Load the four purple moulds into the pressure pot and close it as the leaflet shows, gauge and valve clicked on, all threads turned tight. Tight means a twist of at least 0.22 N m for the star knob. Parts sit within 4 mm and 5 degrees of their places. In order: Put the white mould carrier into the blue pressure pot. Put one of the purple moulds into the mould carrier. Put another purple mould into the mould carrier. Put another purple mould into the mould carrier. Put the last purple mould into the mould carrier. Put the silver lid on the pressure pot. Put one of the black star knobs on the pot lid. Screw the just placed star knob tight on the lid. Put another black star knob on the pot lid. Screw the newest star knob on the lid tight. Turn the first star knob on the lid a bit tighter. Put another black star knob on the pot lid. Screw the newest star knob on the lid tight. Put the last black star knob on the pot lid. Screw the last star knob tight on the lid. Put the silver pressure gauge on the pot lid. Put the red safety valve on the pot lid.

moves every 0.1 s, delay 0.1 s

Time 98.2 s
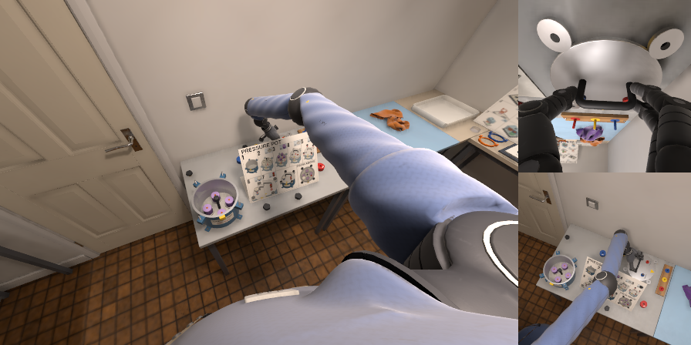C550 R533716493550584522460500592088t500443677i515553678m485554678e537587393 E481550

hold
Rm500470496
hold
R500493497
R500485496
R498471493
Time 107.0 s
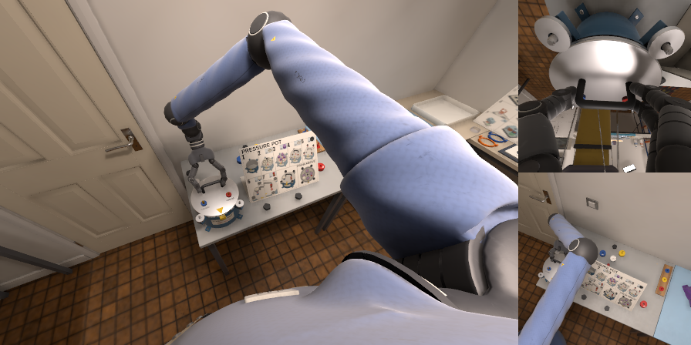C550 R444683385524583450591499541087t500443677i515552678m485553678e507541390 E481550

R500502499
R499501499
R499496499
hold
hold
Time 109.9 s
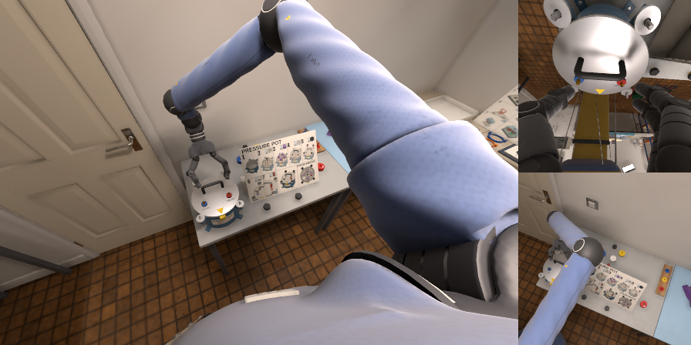C550 R452668383523585453590499543093t500441677i515556678m485557678e520528392 E481550

R551498490510493505500t500505500i500488500m500488500
R553507494512493506500t500504500i500488500m500488500
R553512498512493507500t500506500i500488500m500488500
R552517499512492508500t500510500i500488500m500488500
R550521498512492508500t500511500i500495500m500489500e552498500
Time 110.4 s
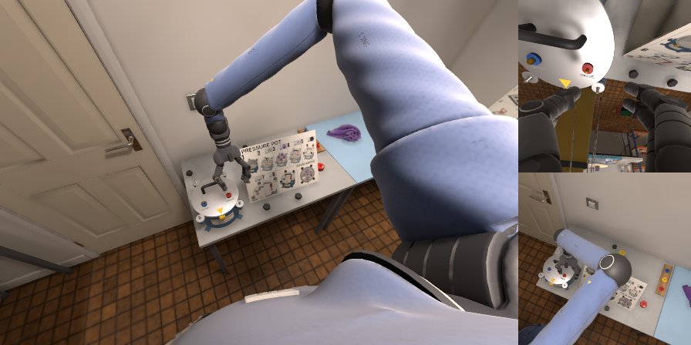C550 R476672381518594472585500553071t500448677i515541678m485542678e544522395 E481550

R547526496512492508500t500512500i500495500m500494500e552504500
R546529494512492508500t500512500i500496500m500495500e552512499
R543534492511492509500t500507499i500492499m500493499e552520498
R539537491510493509500t500503500i500497500m500498500e553528497
R531538492508495507500t500507499i500495499m500495499e556546497
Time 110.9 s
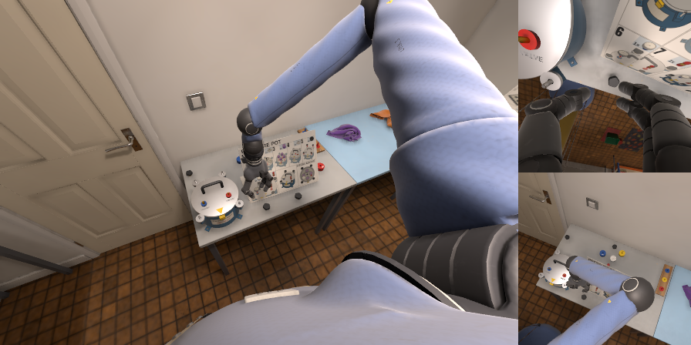C550 R500688380506600493576500565044t500465676i515532678m485531678e571525394 E481550

R523537494505497504500t500501500i500501500m500502500e557560495
R514530496503498502500e542557494
R507521498e526542495
R501510498e514524497
Re506509499
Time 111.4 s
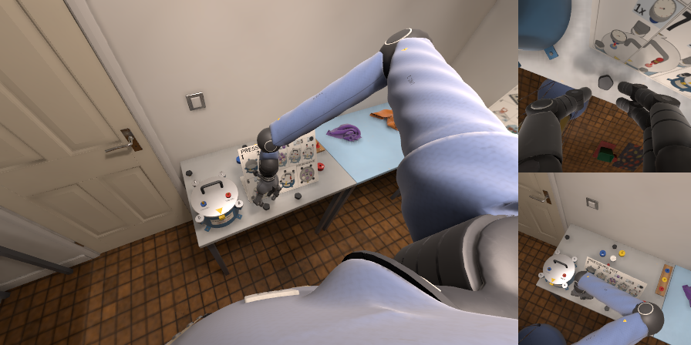C550 R508704378500600500573500569044t500466676i515532678m485532678e593551392 E481550

hold
hold
R499507499e508516498
R499516500e512530496
R500526499500501500500e514544493
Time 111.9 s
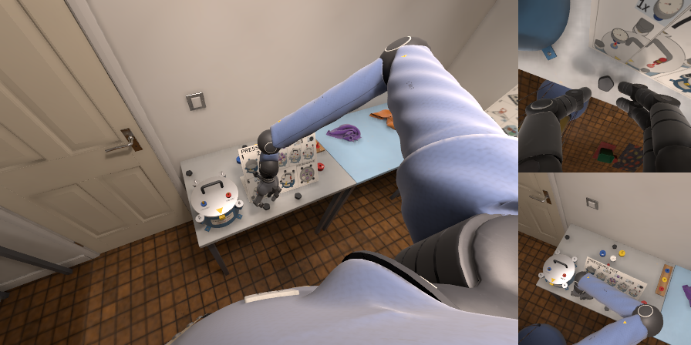C550 R509707378500600500573500569044t500466676i515532678m485532678e596557391 E481550

R500529499e509542493
R500527499
R499517499
R499507498
hold
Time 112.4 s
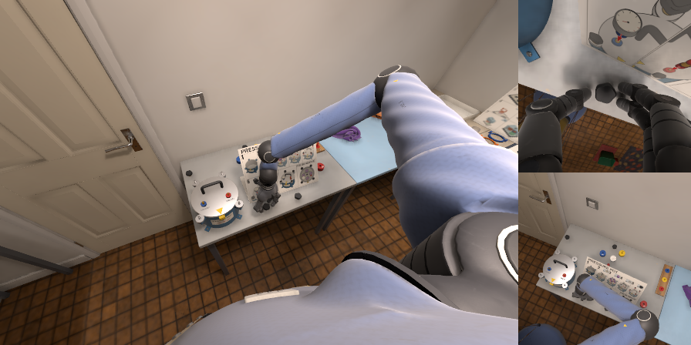C550 R508719377500600500573500568044t500466676i515532678m485532678e597570389 E481550

R499499499
hold
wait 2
R499499500
hold
hold
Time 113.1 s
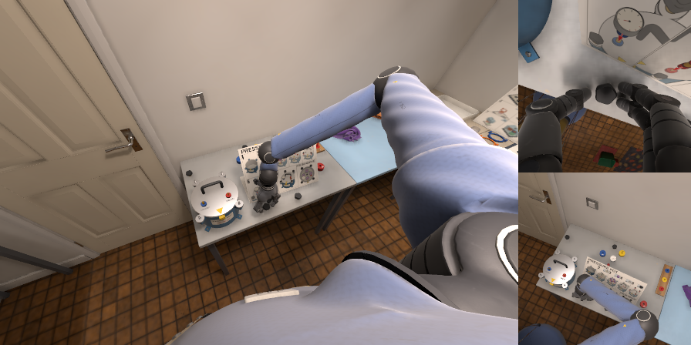C550 R508719378500600500573500568044t500466676i515532678m485532678e597570390 E481550

hold
Rt500508500i500492500m500492500
Rt500511500i500489500m500488500
Rt500511500i500488500m500488500
Rt500503499i500497499m500497499
Rt500512496i500492497m500492497
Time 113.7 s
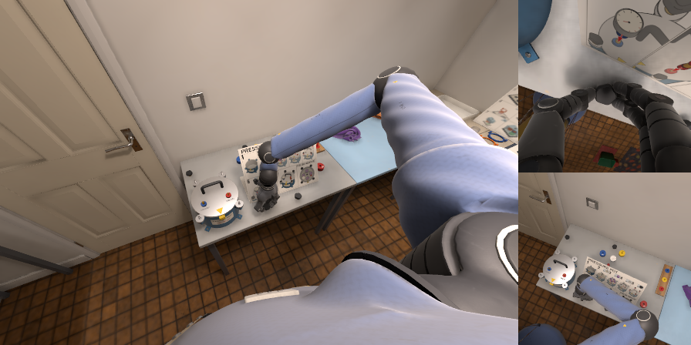C550 R508719378500600500573500568026t500474677i515523678m485523679e597570390 E481550

Rt500523490i500483493m500483493
Rt500529486i500478491m500478491
Rt500527487
Rt500527488i500477491m500477491
hold
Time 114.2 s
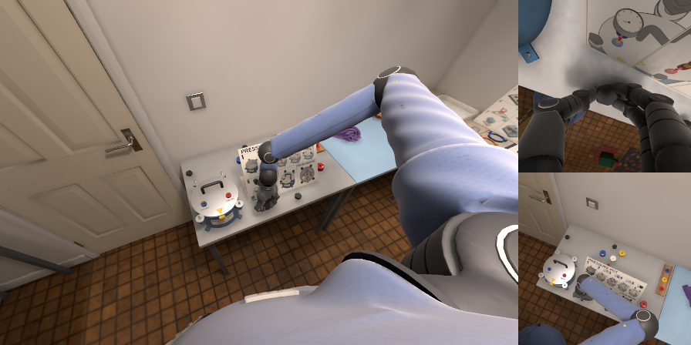C550 R508719378500600500573500568023t500478675i515523677m485523677e597570390 E481550

hold
R499491499
R499482498
R497470497500498500500
R496460495500495500500
R494454494500488499500e499471502
